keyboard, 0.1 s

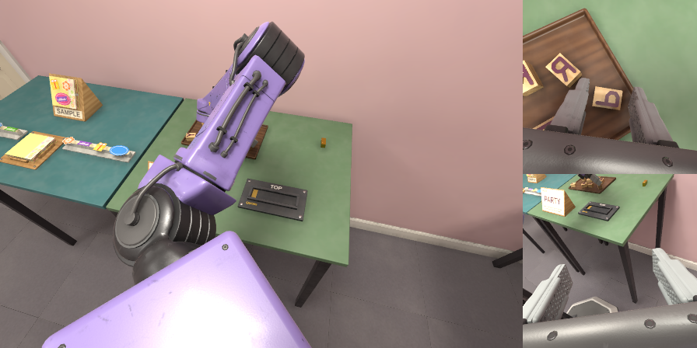R 341 383 -70, -40 43 81, 91 6 41, 94. L -45 605 633, 47 82 33, 58 0 -81, 47. Base. Head 56 52. Camera 1493, 0 79 62, 100 0 0

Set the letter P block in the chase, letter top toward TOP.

L> d1 f2 w1
